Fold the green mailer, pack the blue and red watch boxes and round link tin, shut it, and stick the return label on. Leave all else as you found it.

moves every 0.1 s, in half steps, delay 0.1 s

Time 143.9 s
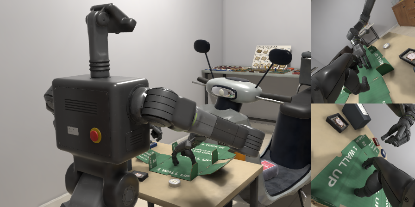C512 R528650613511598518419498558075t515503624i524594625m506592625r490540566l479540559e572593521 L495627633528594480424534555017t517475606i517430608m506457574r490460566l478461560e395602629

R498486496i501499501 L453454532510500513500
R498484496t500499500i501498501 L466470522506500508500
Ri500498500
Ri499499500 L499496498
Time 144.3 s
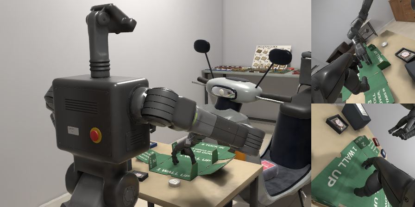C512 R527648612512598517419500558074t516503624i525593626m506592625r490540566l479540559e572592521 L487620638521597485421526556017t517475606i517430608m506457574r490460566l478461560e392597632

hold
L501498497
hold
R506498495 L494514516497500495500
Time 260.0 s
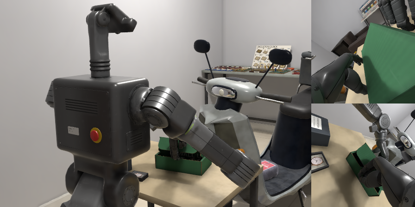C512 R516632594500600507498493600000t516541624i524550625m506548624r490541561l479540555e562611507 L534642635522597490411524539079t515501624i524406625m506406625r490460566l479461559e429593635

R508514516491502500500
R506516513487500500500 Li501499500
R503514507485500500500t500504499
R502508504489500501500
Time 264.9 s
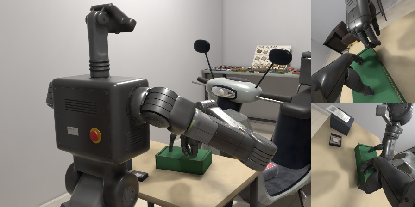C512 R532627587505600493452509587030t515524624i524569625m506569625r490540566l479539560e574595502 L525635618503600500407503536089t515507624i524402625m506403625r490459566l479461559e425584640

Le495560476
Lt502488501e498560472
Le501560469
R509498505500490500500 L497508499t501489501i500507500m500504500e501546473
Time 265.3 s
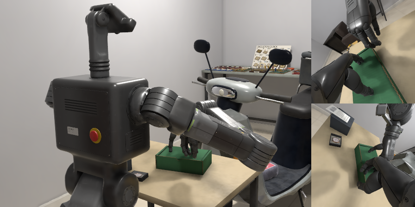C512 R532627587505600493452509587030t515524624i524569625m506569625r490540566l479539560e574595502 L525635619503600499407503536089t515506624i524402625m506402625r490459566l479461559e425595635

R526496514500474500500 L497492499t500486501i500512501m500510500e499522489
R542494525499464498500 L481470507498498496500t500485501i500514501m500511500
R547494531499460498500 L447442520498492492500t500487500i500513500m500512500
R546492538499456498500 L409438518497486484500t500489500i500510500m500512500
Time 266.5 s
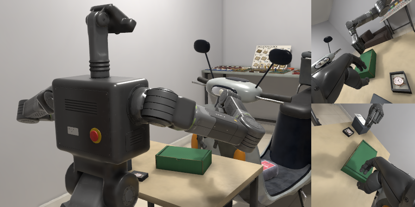C512 R554626606509599497410510542030t515524624i524569625m506569625r490540566l479539560e572589525 L471621610545589495411546502025t515474624i523433625m506433625r490459566l479461559e350570616

L417496478495498469500t500492498i500505499m500504499r500500499l500500499
R503500501 L410496476497492469500t499506502i501496501m500496502r500500501l500500501
L394492470502482471500
L380492469507472472500m500497501
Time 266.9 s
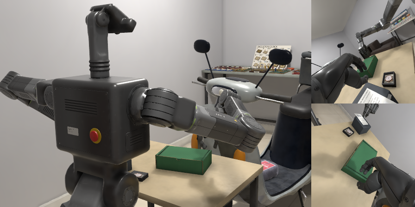C512 R554626606510599497410510542030t515524624i524569625m506569625r490540566l479539560e572589525 L453619605565576495424565497018t515469623i524436625m506436625r490459565l479461559e348544614

L380492469510464478500
L384492468509456487500
L416500475508458490500
L456514485508468490500
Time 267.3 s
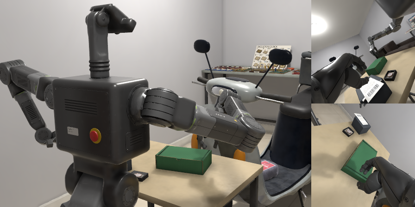C512 R554626606510599497410510542030t515524624i524569625m506569625r490540566l479539560e572589525 L429617599573566519436575482023t515472625i524434626m506434625r490459566l479461560e349539614

L486548493509482481500
L503580501512494473500
L508568503510500478500
L506530499
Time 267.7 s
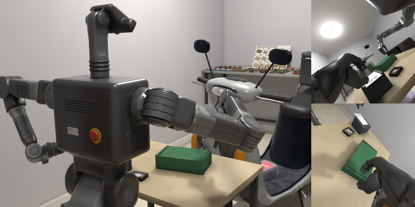C512 R554626606510599497410510542030t515524624i524569625m506569625r490540566l479539560e572589525 L426628599580552531452586481023t515472625i524434626m506434625r490459566l479461560e345563611

L504506498
hold
L502498499500498500500
L500498500
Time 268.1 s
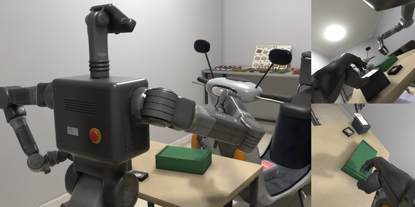C512 R554626606510599497410510542030t515524624i524569625m506569625r490540566l479539560e572589525 L427630599581550532453587482023t515472625i524434626m506434625r490459566l479461560e345564611

hold
R504500498
hold
hold
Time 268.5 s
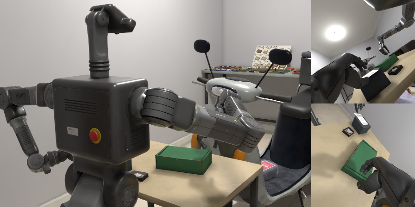C512 R554626606510599497410510542030t515524624i524569625m506569625r490540566l479539560e572589525 L427630599580550532454587482023t515472625i524434626m506434625r490459566l479461560e345564611

hold
L519510507
L536520512
L537520514
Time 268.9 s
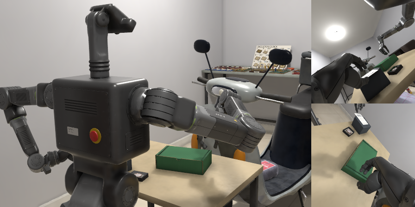C512 R554626606510599497410510542030t515524624i524569625m506569625r490540566l479539560e572589525 L429632600580550532454587482023t515472625i524434626m506434625r490459566l479461560e345568611

L527512510
L515506504
hold
hold
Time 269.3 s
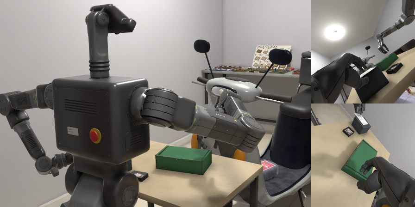C512 R554626606510599497410510542030t515524624i524569625m506569625r490540566l479539560e572589525 L434634602580550532454587482023t515472625i524434626m506434625r490459566l479461560e346571610

hold
hold
hold
L504498498
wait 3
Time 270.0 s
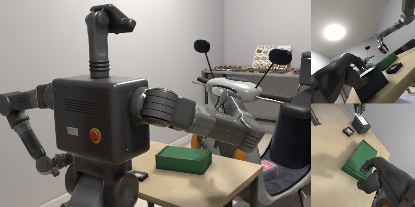C512 R554626606510599497410510542030t515524624i524569625m506569625r490540566l479539560e572589525 L434634601580550532453587482023t515472625i524434626m506434625r490459566l479461560e346571610

Lt500493500i500506500m500505500
hold
Li500506500m500506500
Lt500495500i500506500m500506500
Lt500495500i500506500m500506500
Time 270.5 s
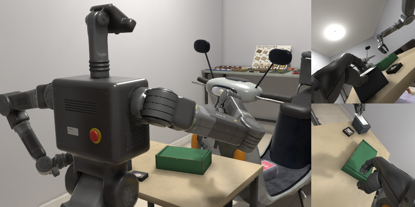C512 R554626606510599497410510542030t515524624i524569625m506569625r490540566l479539560e572589525 L434634601580550532454587482009t515465625i524441626m506440626r490459566l479461560e346571610

Lt500495500i500506500m500506500
Lt500495500i500507500m500506500
Lt500495500i499503500m500505500
Lt501495498i499503498m500502498l500500499
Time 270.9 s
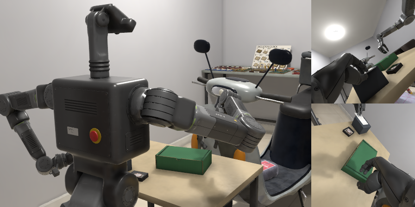C512 R554626606510599497410510542030t515524624i524569625m506569625r490540566l479539560e572589525 L434634601581550532454587482001t515462625i525446627m506446627r490459566l479461560e346571610

Lt501490496i498504497m500503497r500500497l500500498
Lt502487494i498506496m499505496l501500497
Lt501490496i498507497r500500497
R500498500 L501496497r500500497l501499497
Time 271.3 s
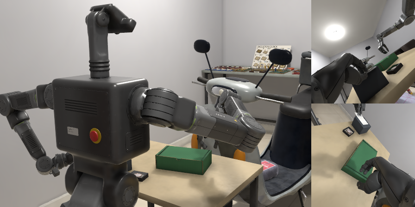C512 R554626606510599497410510542030t515524624i524569625m506569625r490540566l479539560e572589525 L434634602581550532454587482000t515459623i524445626m506446625r490459563l479461557e346571610

L501486497t501492497r500500497
L499472498r500500497l500500498
L499460498m500504498r500500497l500500498
L502448499
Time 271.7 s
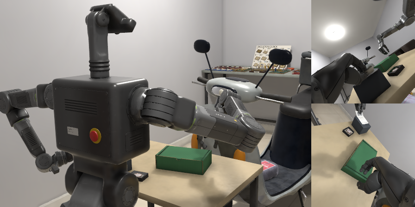C512 R554626606510599497410510542030t515524624i524569625m506569625r490540566l479539560e572589525 L434629601580550532453587482000t515458623i523447625m506447625r490460560l479461554e345566611

L502434499r500499497l500499498
L500420500501502497500
L500408500502506490500
L502424499503508488500r499499499l500499499
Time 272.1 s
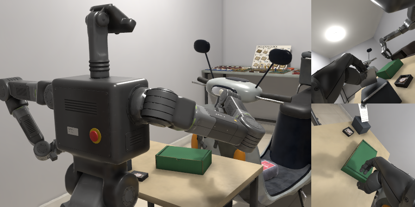C512 R554626606510599497410510542030t515524624i524569625m506569625r490540566l479539560e572589525 L434613601582548531455588483000t515458623i523447625m506447625r490459557l479460552e346551613

L502462499
hold
Lr500499499l500499499
hold
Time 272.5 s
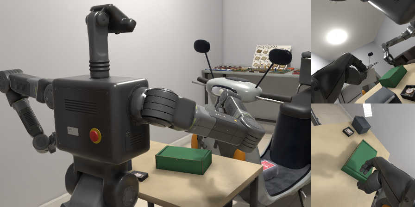C512 R554626606510599497410510542030t515524624i524569625m506569625r490540566l479539560e572589525 L434608601584545530458589485000t515458623i523447625m506447625r490458556l478459551e347547614

L528500507501510502500
L575502520500528504500
L609500531499542507500
L619494533500546509500
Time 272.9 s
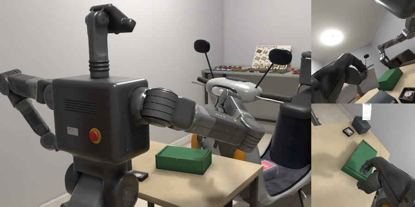C512 R554626606510599497410510542030t515524624i524569625m506569625r490540566l479539560e572589525 L448609604587547514454588493000t515458623i523447625m506447625r490457556l478458551e347550614

L616488532500544509500
L608486530501542506500
L599488529501538506500
L597492530502534508500
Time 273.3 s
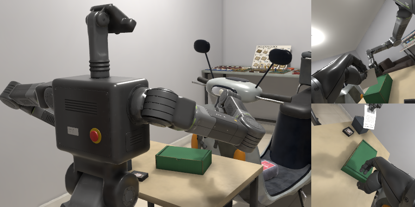C512 R554626606510599497410510542030t515524624i524569625m506569625r490540566l479539560e572589525 L470607610585551487450586508000t515458623i523447625m506447625r490457556l478458551e350569616

L598494532502532508500
L608496534503536505500
L628498538503542507500e642570574
L642502540504544509500e674556572
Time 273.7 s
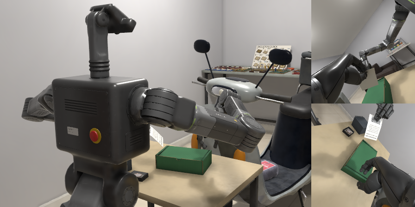C512 R554626606510599497410510542030t515524624i524569625m506569625r490540566l479539560e572589525 L493606617576555466450584524000t515458623i523447625m506447625r490457556l478458551e372586629

L642506540504544509500e690528564
L627508532505544506500
L601510519505544506500
L571520505505534506500t500493498
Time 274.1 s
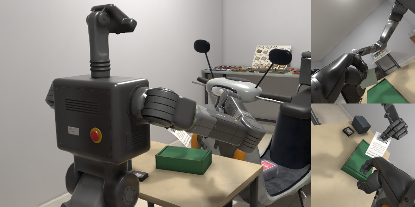C512 R555626606510599497410510542030t515524624i524569625m506569625r490540566l479539560e572589525 L521609623555560443458580544000t515458623i523447625m506447625r490457556l478458551e411589639

L544542495503516503500
L517556494501504502500
L488556503
R492500506 L472552511
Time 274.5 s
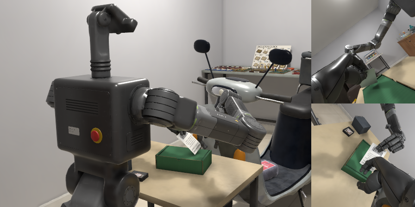C512 R554626606510599497410510542030t515524624i524569625m506569625r490540566l479539560e572589525 L523621623552562441459579546000t514458623i523447625m506447625r490457556l478458551e423592637

R480504518500498500500 L471552513
R465508529 L475548512
R451512531 L481538507
R447516524e485506525 L488526503
